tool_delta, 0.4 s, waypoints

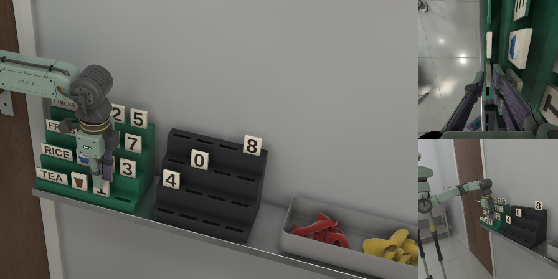R -190 937 1090, 2 100 4, 30 -5 95, 15. Camera 1782, 3 60 80, 100 -6 0

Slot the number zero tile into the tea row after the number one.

R495495442501497500497
